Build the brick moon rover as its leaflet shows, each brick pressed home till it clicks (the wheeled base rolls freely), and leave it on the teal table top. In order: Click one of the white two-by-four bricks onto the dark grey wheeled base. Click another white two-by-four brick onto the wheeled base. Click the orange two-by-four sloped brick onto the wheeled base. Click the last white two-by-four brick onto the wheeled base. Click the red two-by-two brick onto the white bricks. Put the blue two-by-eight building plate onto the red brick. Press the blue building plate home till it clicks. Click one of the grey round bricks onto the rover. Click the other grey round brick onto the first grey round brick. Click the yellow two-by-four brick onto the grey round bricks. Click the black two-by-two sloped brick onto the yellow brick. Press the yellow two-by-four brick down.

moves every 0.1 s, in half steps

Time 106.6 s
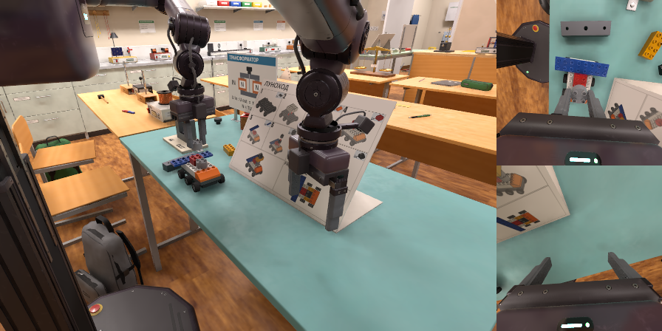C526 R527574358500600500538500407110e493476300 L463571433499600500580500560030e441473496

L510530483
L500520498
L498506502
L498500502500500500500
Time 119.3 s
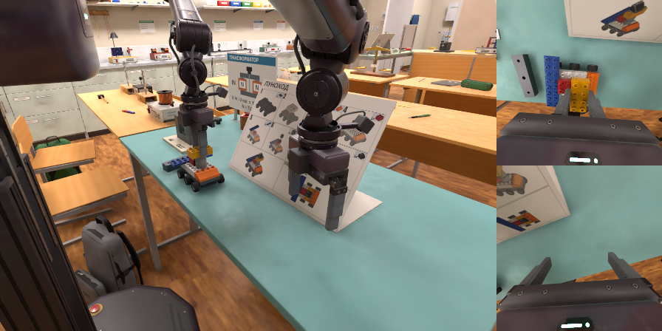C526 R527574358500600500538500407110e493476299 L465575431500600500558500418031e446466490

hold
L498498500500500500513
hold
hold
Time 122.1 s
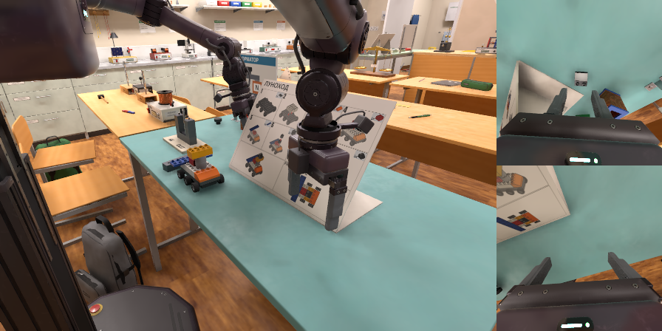C526 R527574358500600500538500407110e493475300 L503582485526596488539501592047e421480511

L504526502
L498510500
hold
L498498498
hold
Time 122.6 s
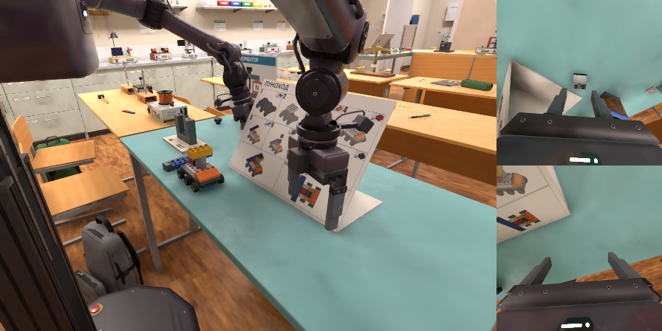C526 R527574358500600500538500407110e493475300 L504585486527596489536500593047e421482510

hold
hold
L498498498
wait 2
L500500500
L500510500
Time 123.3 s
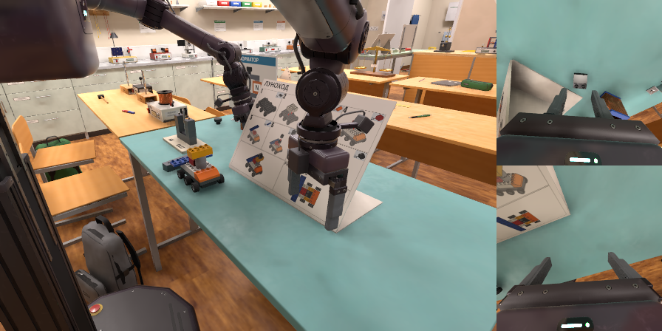C526 R527574358500600500538500407110e493475300 L504586485527596489536500593047e422482510

L498522500
L498534500500498500500
L498540500
L498534498
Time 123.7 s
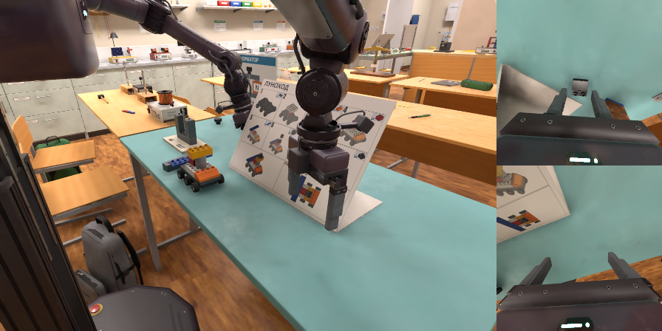C526 R527574358500600500538500407110e493475300 L505593485527596489535500594047e423486508

L498524500500500498460
L498512500500500498460
L496504498500500500460
L498498500
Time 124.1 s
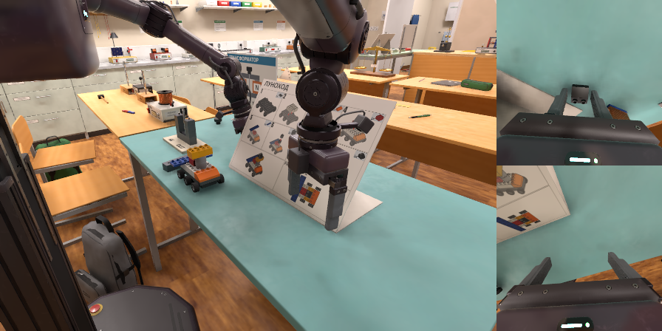C526 R527574358500600500538500407110e493475300 L504597485528596489536500593037e424488507

L498498500500500500463
hold
L498494500
L498478500
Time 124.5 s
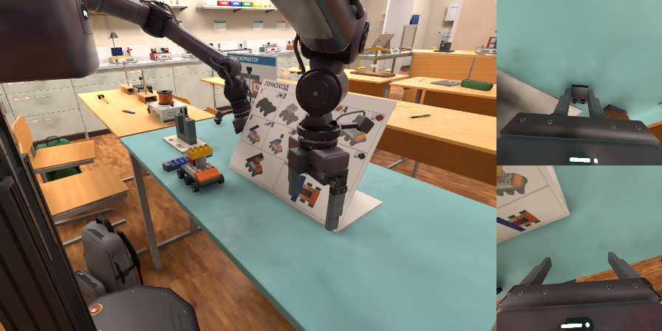C526 R527574358500600500538500407110e493475300 L504596485527596489536500593031e424488507

L496462496500506500500
L480454486500528500500
L465450476500552500500e491462513
L453460471500570500500e495460511
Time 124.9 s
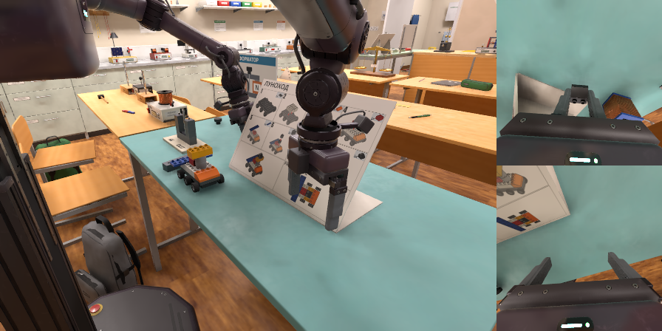C526 R527574358500600500538500407110e493475300 L501587483525596484555500584031e421482511

L450472465500578500500
L446478464500582500500
L446478466500582502500
L446478468500582502500
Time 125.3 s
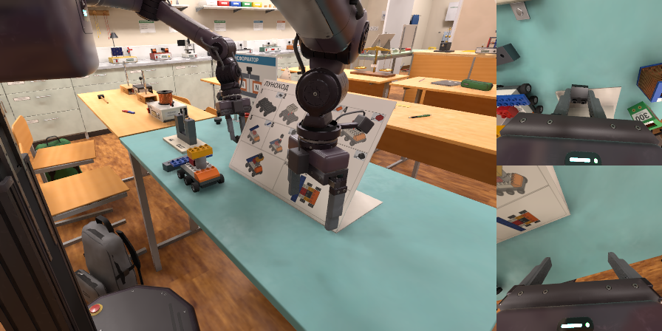C526 R527574358500600500538500407110e493475300 L489581475511596473593500536031e420475512

L446478468500582500500e523468491
L444478468500582500500e525466487
L444476470500580500500e527466485
Re503500506 L450476467500580502500e532470482
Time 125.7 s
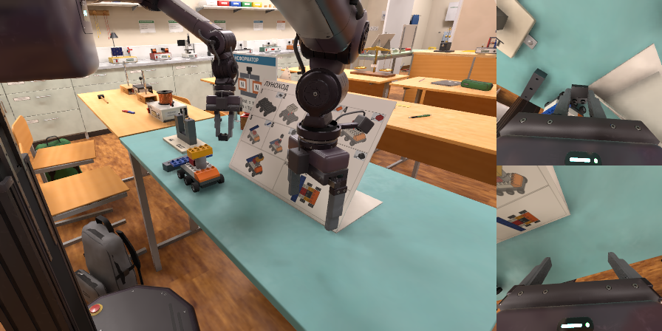C526 R527574358500600500538500407110e493474300 L477576468493596472596500474031e424467510

L456478464500582502500e538486476
L463480460500582502500
L473474457500582500500
L477476454500582500500
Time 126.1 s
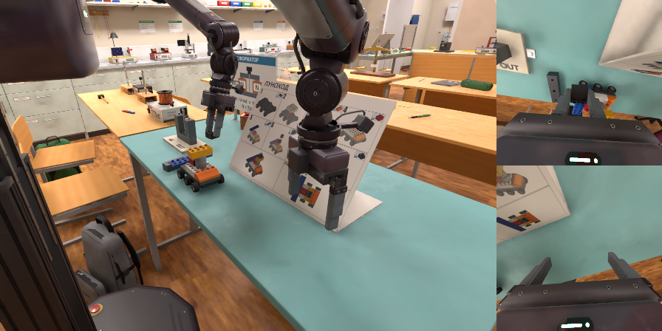C526 R527574358500600500538500407110e493475300 L469571459477596482562500421031e432463504

L483478452500582500500
L485478451500580500500
L489478451500580500500
L489478451500580500500e549466430
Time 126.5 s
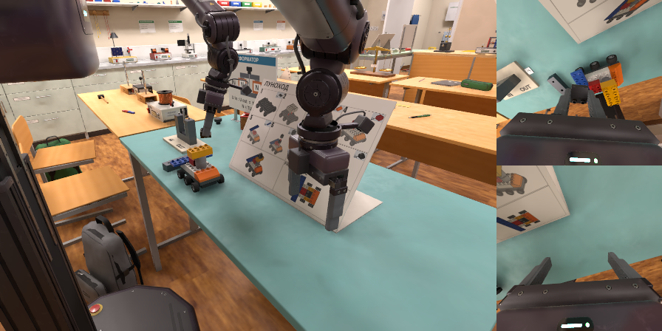C526 R527574358500600500538500407110e493475300 L467567448471596499503500400031e444456492

L489478451500580500500
L491478451500582500500
L493478450500580500500
L493486454500574500500
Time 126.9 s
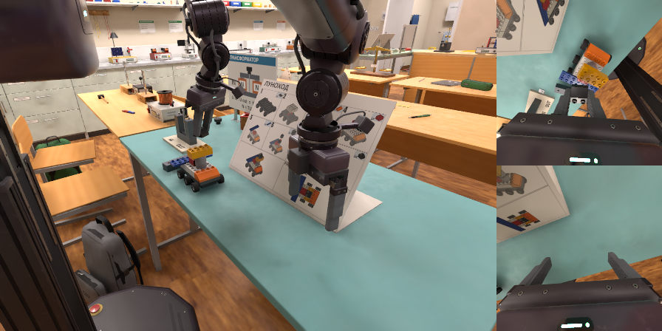C526 R527574358500600500538500407110e493475300 L465562437476596517443501418031e453449475

L494496460500566500500
L495516474498542500500
L497530488498518500500
L498522498
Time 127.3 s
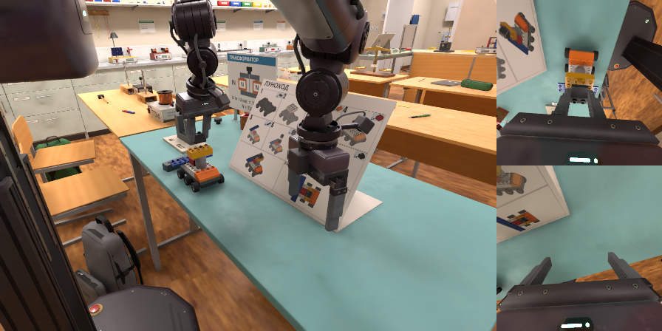C526 R527574358500600500538500407110e493475300 L464565430483596524419500442031e456449466

hold
L496500500500500500500
hold
L498500500
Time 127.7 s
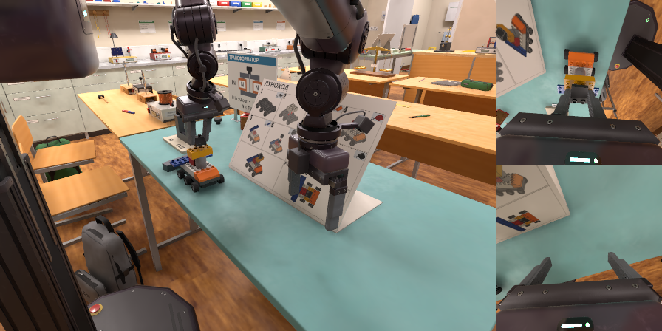C526 R527574358500600500538500407110e493475300 L464566430483596524418500442031e457450465

L498506500
L498512500
L498508500
hold
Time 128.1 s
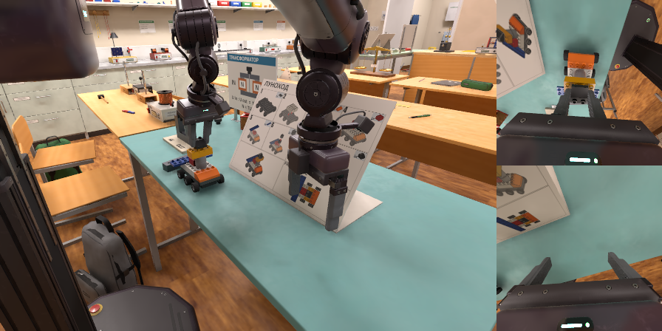C526 R527574358500600500538500407110e493475300 L465568430483595524418500442031e457451465

hold
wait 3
L496500502
hold
hold
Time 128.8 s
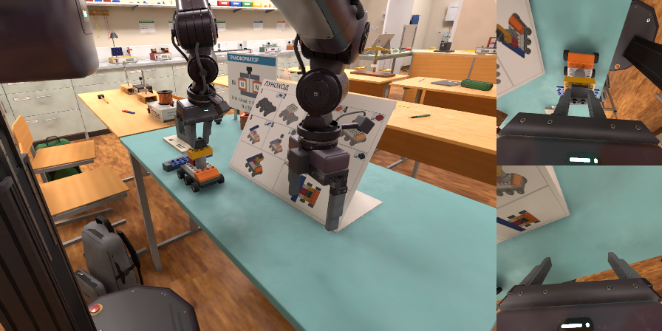C526 R527574358500600500538500407110e493475300 L464568430483595524418500442031e457451465

hold
L498504500
L498508500
L498510502
L498516502
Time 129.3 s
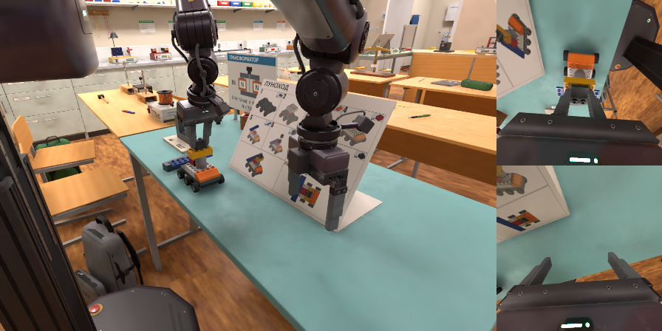C526 R527574358500600500538500407110e493475300 L464568430483595524418500442031e457452465

L498522502e505510489
L496526502
hold
hold
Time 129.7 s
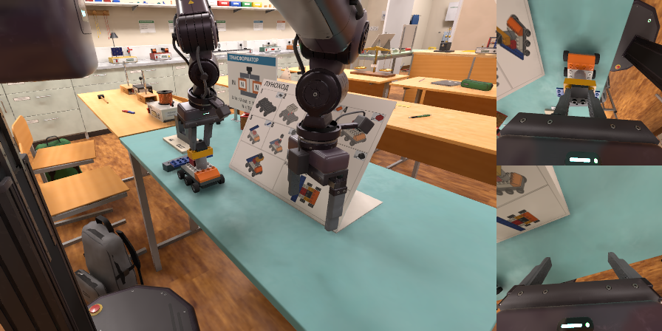C526 R527574358500600500538500407110e493475300 L465570430483595525418500442031e458452463

L494508505
L494500505
L496498502
hold
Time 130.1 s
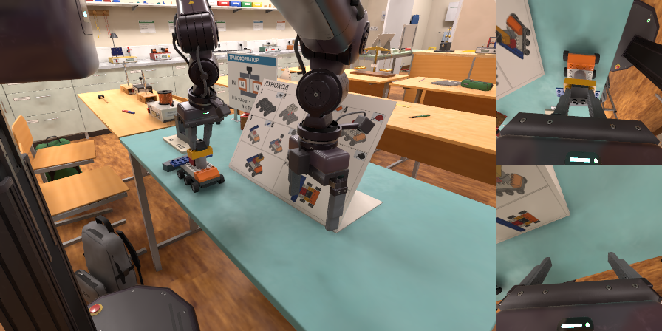C526 R527574358500600500538500407110e493475300 L465570430482595524418500442031e457452464

L496498500
hold
hold
L498498502500500500513
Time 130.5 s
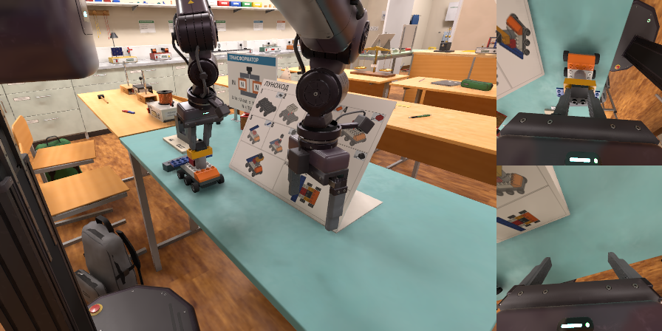C526 R527574358500600500538500407110e493475300 L464570430483596524418500442031e457452464

hold
hold
hold
L496498500
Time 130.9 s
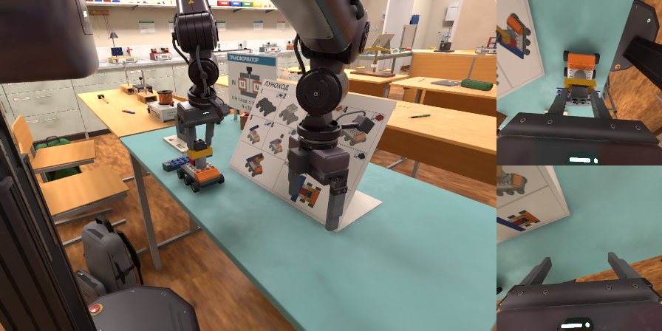C526 R527574358500600500538500407110e493475300 L465569430483595524418500442044e457451464

L496490500
L498476500500500500536
L493456507498500498500
L486440516496500496500
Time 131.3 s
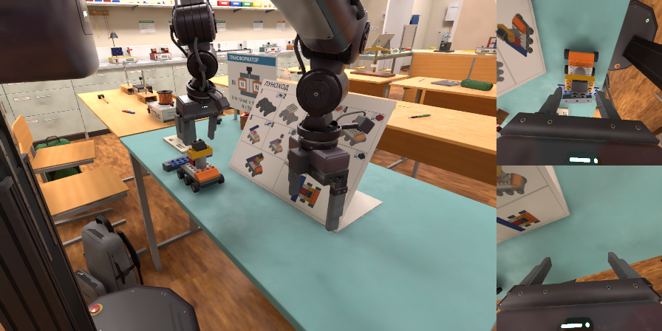C526 R527574358500600500538500407110e493475300 L464564431483596524418500442072e456448466

L467446534489500491500
L448464558480500486500
L439478567476500482500
L442486561476500484500
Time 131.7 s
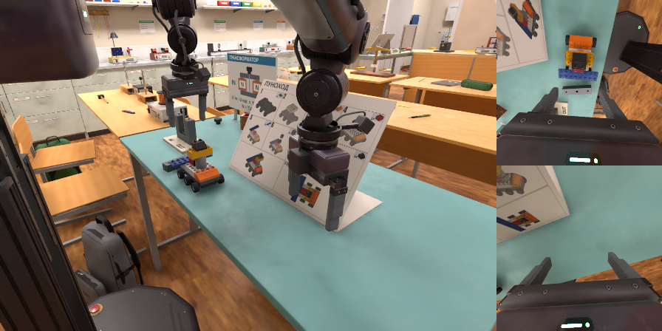C526 R527574358500600500538500407110e493475300 L455555442493599511418501442080e440440489

L455490545481500488500e404516597
L469492529487500491500e420534577
L482496518e453528545
L493498507
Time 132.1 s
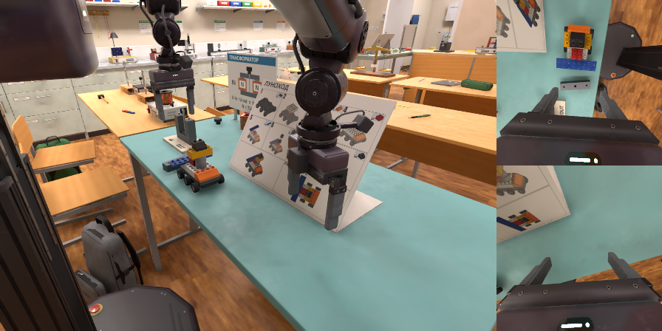C526 R527574358500600500538500407110e493475300 L447553449500600500418500443080e422444506

L498500500500500500500
hold
hold
hold
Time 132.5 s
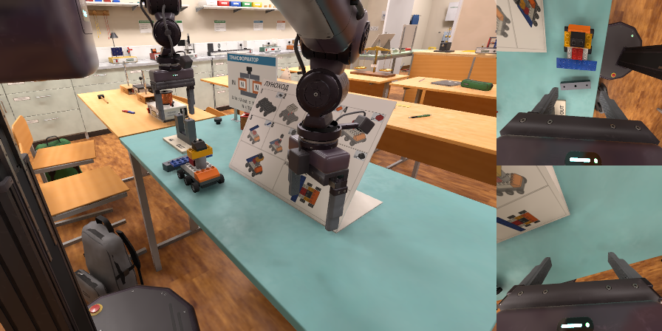C526 R527574358500600500538500407110e493475300 L448553449500600500418500443080e422444506

hold
hold
hold
hold
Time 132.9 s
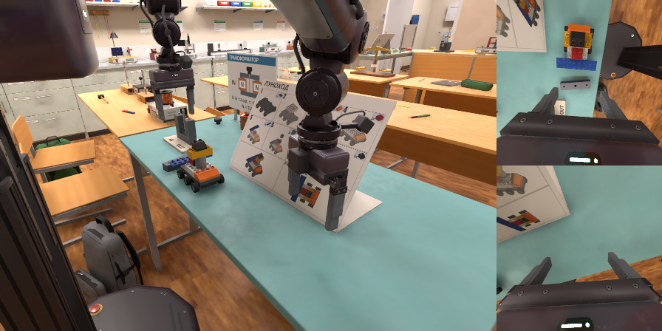C526 R527574358500600500538500407110e493475300 L447553449500600500418500443080e422444506

hold
hold
hold
hold
